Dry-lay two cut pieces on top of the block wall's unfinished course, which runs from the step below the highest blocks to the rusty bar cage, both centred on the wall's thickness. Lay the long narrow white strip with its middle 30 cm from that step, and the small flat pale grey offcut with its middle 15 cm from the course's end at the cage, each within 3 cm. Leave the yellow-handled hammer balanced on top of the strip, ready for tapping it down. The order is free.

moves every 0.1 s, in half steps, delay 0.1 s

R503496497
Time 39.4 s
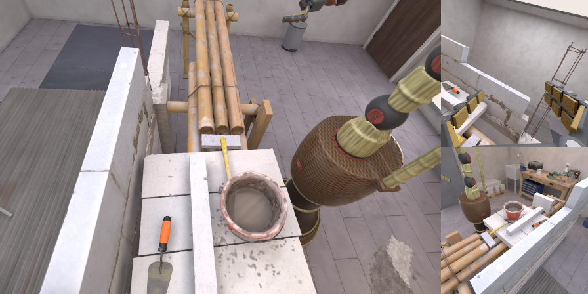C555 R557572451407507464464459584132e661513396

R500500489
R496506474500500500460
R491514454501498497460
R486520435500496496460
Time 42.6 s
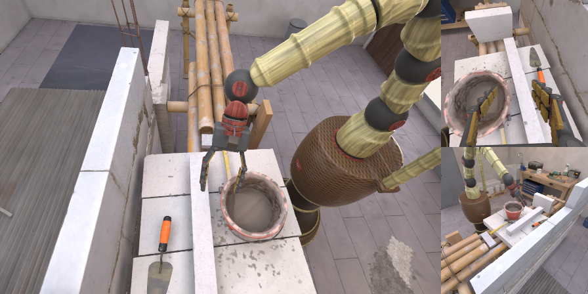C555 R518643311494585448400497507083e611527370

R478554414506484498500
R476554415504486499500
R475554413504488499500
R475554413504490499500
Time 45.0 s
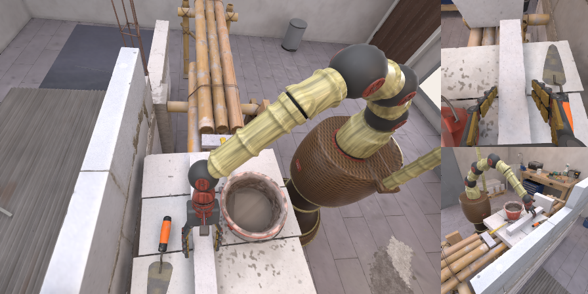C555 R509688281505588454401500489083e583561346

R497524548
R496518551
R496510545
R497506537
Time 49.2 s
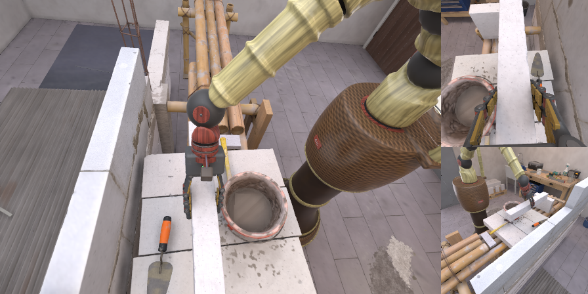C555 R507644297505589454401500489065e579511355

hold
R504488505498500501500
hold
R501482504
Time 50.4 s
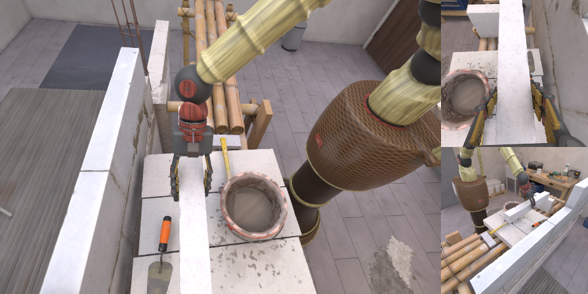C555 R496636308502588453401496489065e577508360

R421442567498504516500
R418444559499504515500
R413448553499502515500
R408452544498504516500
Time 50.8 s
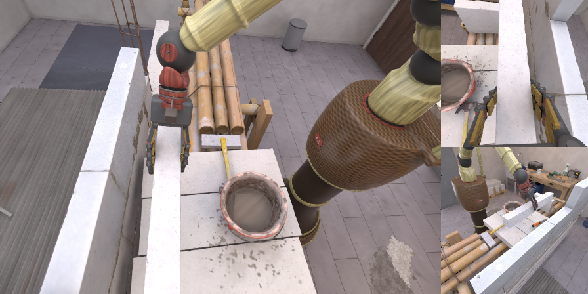C555 R479627321492588453401486491065e575509368

R400454536498504516500
R399462526498504516500
R395466512498504516500
R399470500497504514500
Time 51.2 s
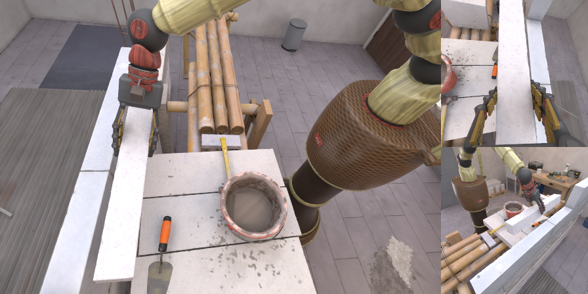C555 R457621327483586452403476492065e569517372

R408476490498504511500
R428480485497502510500
R450482487
R474482493
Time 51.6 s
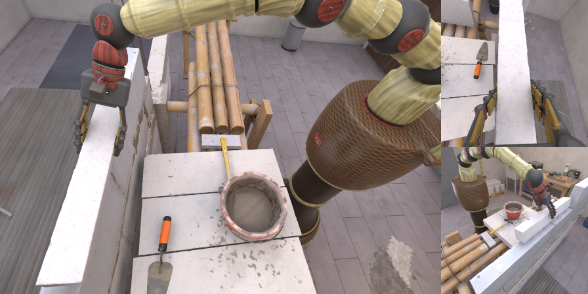C555 R438620325478585453405471493065e560537371

hold
hold
hold
hold
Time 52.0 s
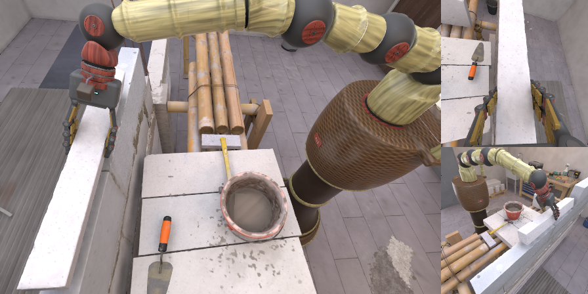C555 R434619324477585452405470494065e557548370

R518500495
R519514488497500503500
R519522488
R516510496
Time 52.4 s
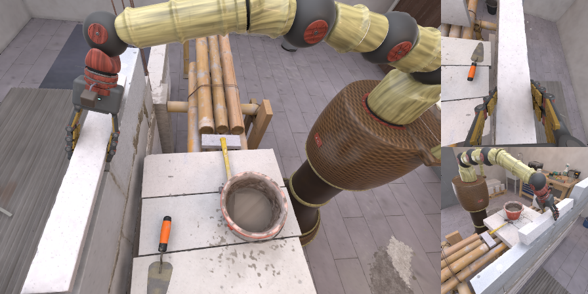C555 R435623322476584451405469494065e557548370

R514498503
R514500503498500501540
R512496504498500501540
R512496504500500500540
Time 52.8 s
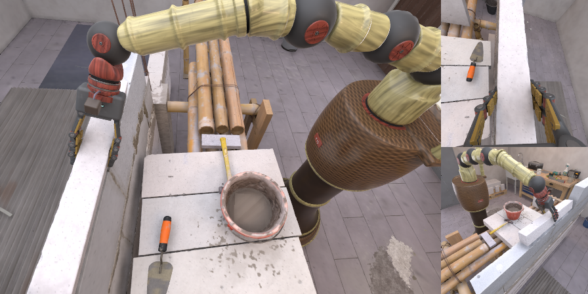C555 R436626321476584451405469494065e558547369

R512496504500500500540
R517506504500500500540
R517512504498500501537
hold
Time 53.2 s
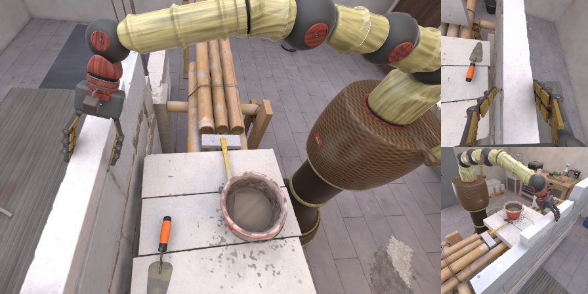C555 R435624321475584452405468494088e557549369

hold
hold
hold
hold
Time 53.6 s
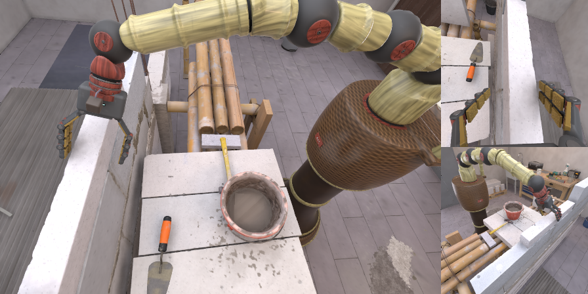C555 R436625321475584451405468494113e558548369

hold
hold
hold
hold
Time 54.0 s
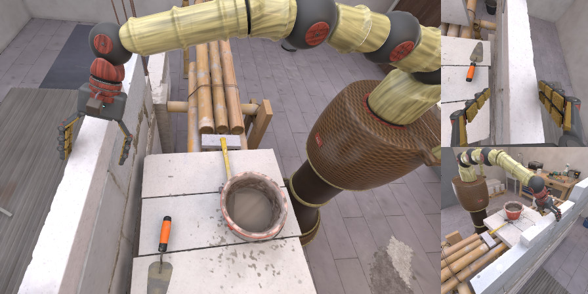C555 R436626321475584451405468494113e557549369

R510494503500500500500
hold
R511488506
R517474511
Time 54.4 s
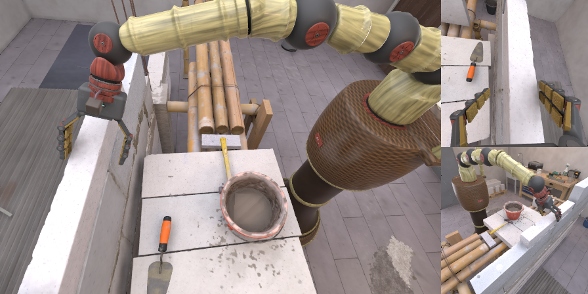C555 R436626321475584451405469494113e557549369

R521452516
R527434520
R537440524
R549460528
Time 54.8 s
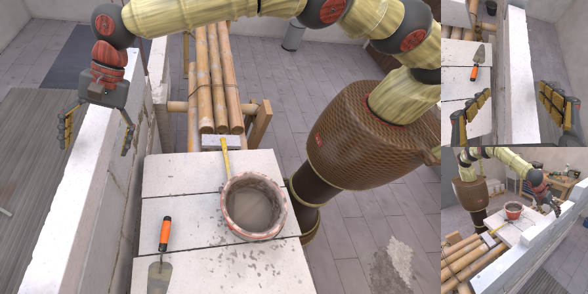C555 R439616324475584451405468494113e560538370

R568498532501498497460
R581528533501498497460
R590550534499498498460
R592558533499498498500
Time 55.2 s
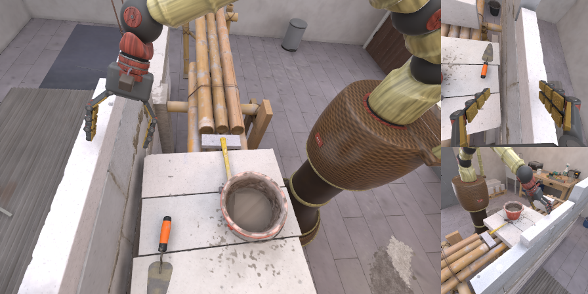C555 R454618330475584451405469494113e567520373

R592558533501498497500
R589560532501498497460
R589560532501498497460
R589562532500496496460
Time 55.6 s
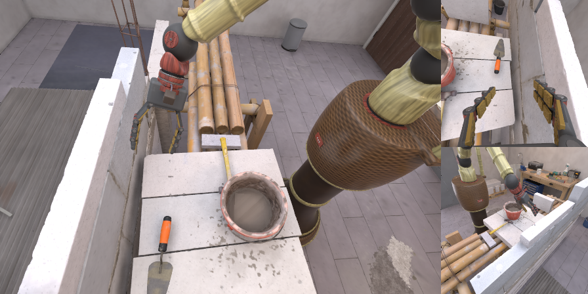C555 R472631336476584451405469493087e574511376

R589560530500496496460
R587562531501498497468
R587562531501498497500
R589564530
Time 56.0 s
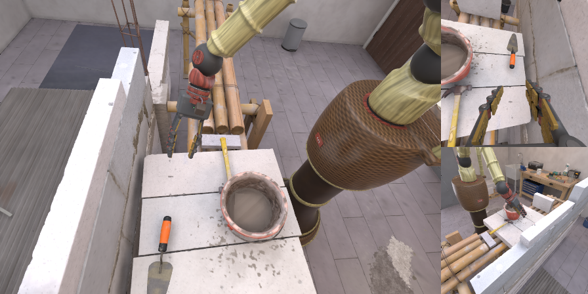C555 R490645342478584451405470491050e578509379

R589564530
R589564530501498497500
R587562531
R586562529499498498500
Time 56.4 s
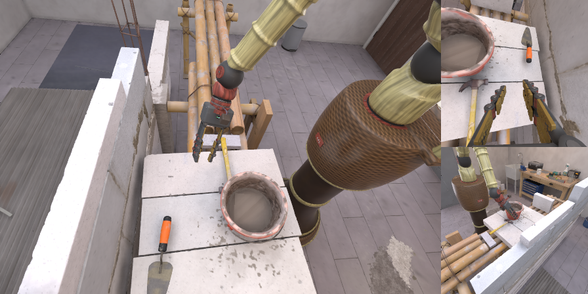C555 R509659348480585451405472490041e580511382

R589564530499498498500
R587564531501498497500
R584560530501498497500
R577554526
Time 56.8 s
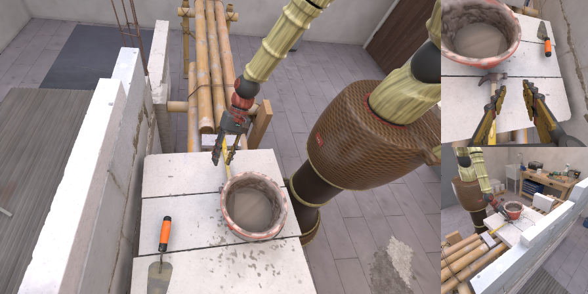C555 R526673354482585451404473489041e581516386

R564544521
R546530514
R527514509
R512504504
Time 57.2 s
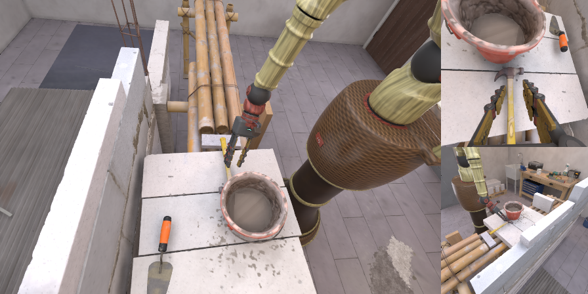C555 R538681358482585451404473489041e583522390

hold
hold
hold
hold
hold
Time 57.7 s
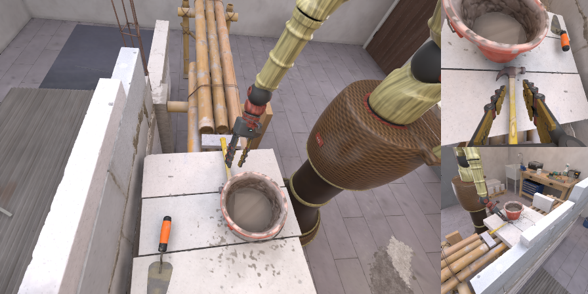C555 R539682358482585451404473488041e583523390

R505494502
hold
hold
hold
R500512496
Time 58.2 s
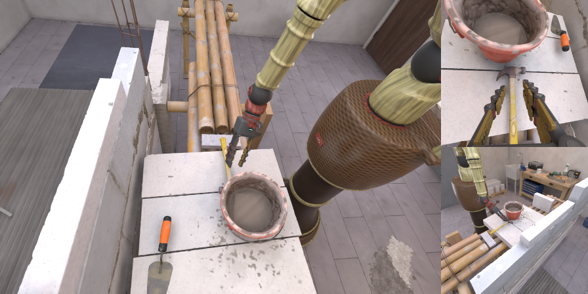C555 R539681358482585451404473488041e583522390

R498528490
R499546485
R495552482
R498548484
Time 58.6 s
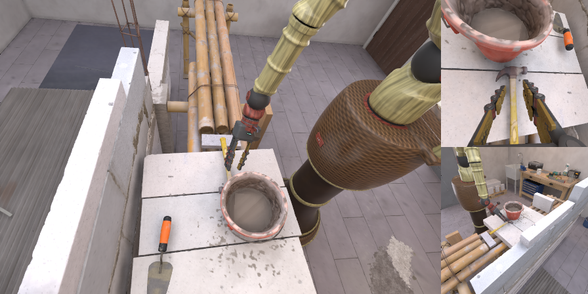C555 R538687356482585451404474488041e581528389

R499538485
R500530489
R501522491498500501471
R502512495
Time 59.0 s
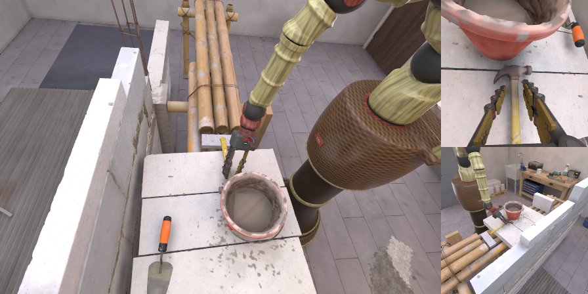C555 R537697353482585451404474488041e578536387

hold
R501498502
Re476498499
Re476498499
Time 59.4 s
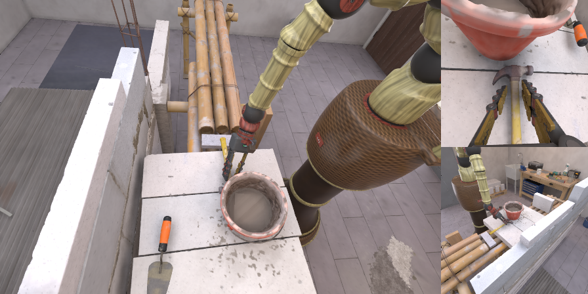C555 R537699352482585450404473488032e577539386

hold
hold
hold
R499482509500500500490
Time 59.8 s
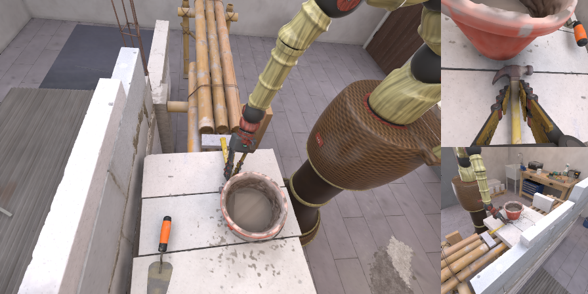C555 R537699352482585450404473488022e575538386

R496466517
R490444525
R489428532
R488422535
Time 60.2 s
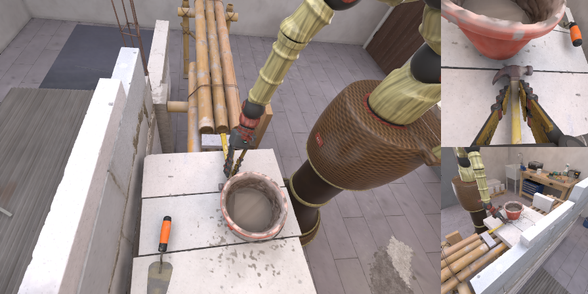C555 R536693355482585451404474488022e577533388

R484422532
R476424522
R464422507
R450416491501500502500
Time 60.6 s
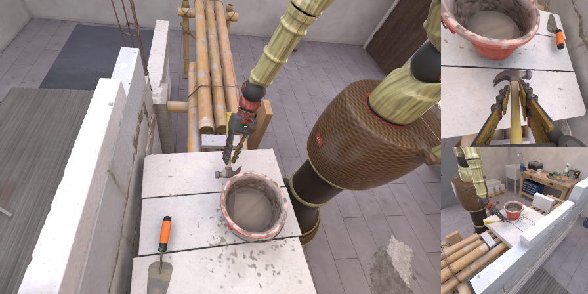C555 R533678361482585450404473488022e580520392

R441412480
R432408473499502503500
R431410471499502503500
R431412471498502505500
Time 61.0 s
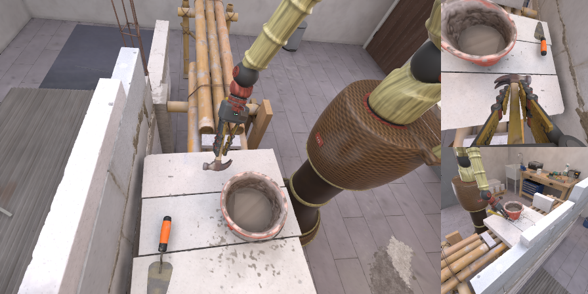C555 R521661358482585451404473489022e582509389

R431414471
R429414472499502503500
R428416470499502503500
R428418468500502504500
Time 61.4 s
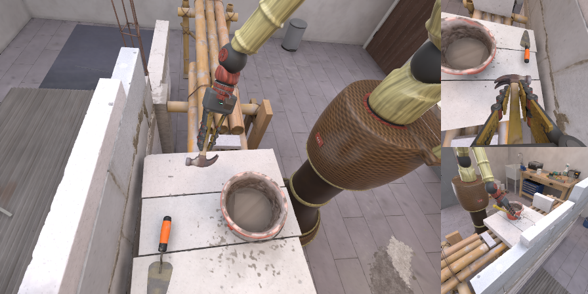C555 R505644351480585451405472490022e584502385

R428420468498502505500
R425418467
R425420467499502503500
R423424467500502504500
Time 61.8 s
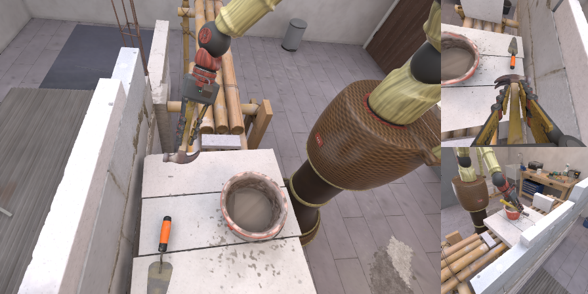C555 R489629344478584451405470491022e584499381

R422426465498502505500
R420428464498502505500
R418432465498504505500
R417436463
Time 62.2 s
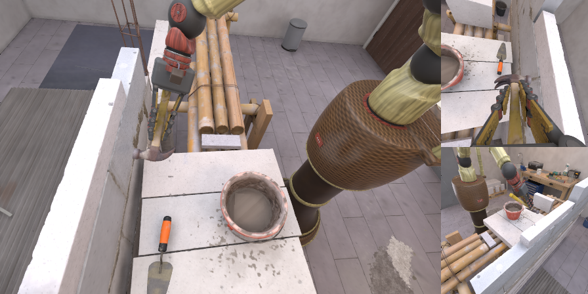C555 R472614336477584451405469492022e580501377

R415442462
R410450460498502505500
R410464460
R420482464
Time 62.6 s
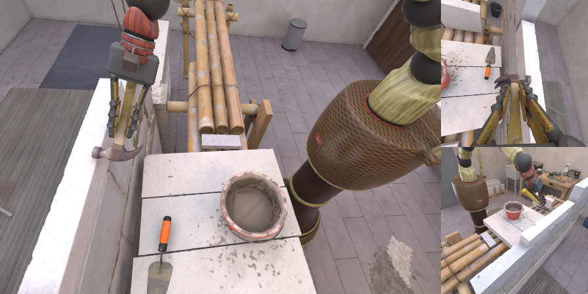C555 R453603328475584452406468493022e571512373

R431498471
R451510478
R469514486
R489512494
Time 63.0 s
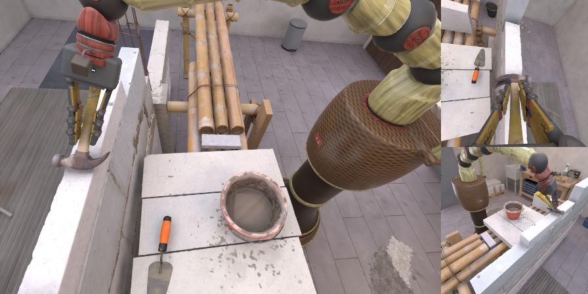C555 R437603321474584451406467493022e561535369

hold
R512498504
hold
hold
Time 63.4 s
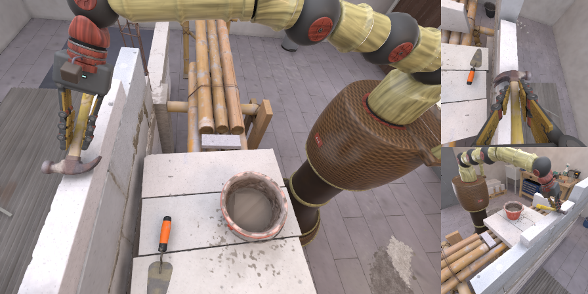C555 R434605320474583451406467494022e558546368

R515500511
R514510520
R514520525
R513522518
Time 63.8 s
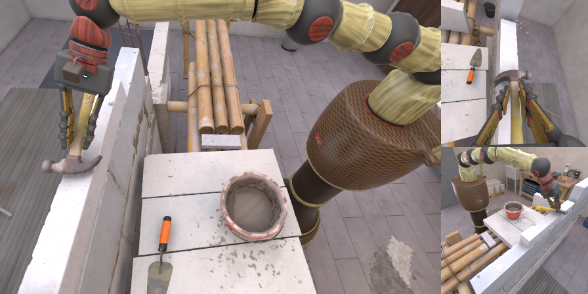C555 R434606321473583451406466494022e558546369

R512520510
R513516506501502502500
R514512503
R514504503500500500526
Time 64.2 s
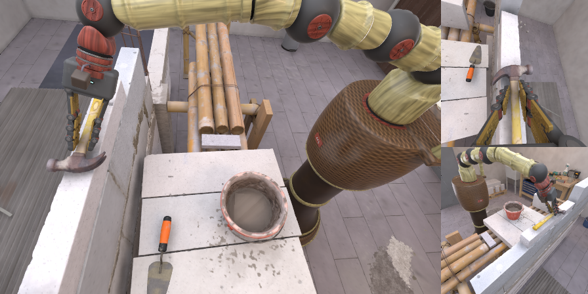C555 R433612323473583451406466494022e558545370

R511506502
R510504503500500500500
hold
hold
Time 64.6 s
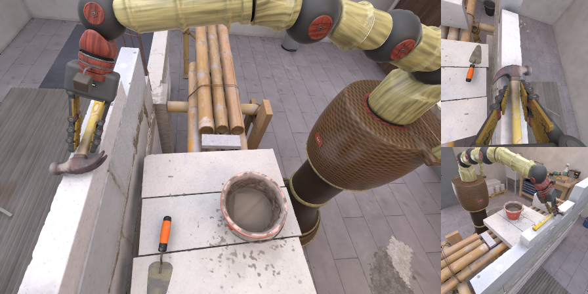C555 R434613323473583451406467494029e558546370

hold
hold
hold
R512496504
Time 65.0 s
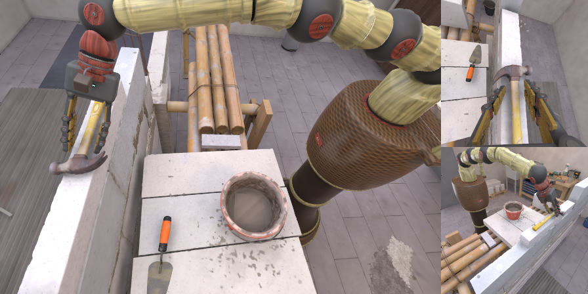C555 R434613323473583451406466494048e558545370

R516484509
R523466515
R533448524
R545450534500502500538
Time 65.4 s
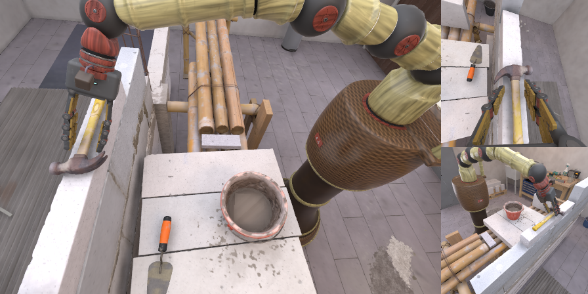C555 R435611324473583451406466494048e559540371

R558482546499508498500
R568518555497512497500
R575546561496520495500
R574554566496528495500
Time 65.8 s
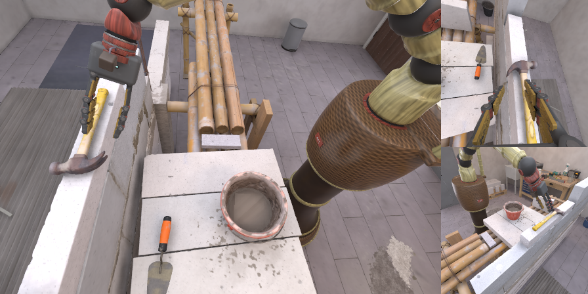C555 R446607332471583452406467500052e568519375

R576558565495534493500
R576560563495536491500
R576560563495538491500
R575562561495538491500
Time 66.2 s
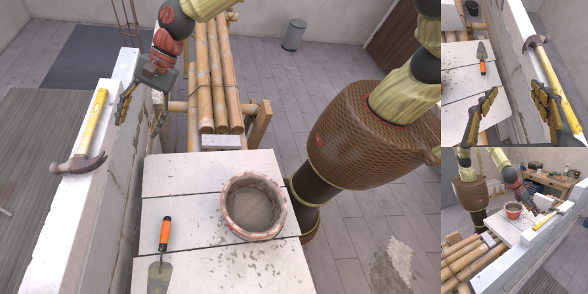C555 R461620345463582456407471523084e577506380

R573564562495536491500
R573566562495536491500
R572568560495536491500
R572568560495538493500
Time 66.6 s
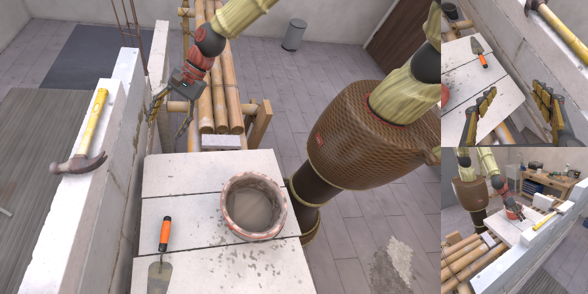C555 R477634358457582463416477549086e583503383

R572568560495538493500
R574568559495538491500
R572568558495536491500
R570570559495536493500
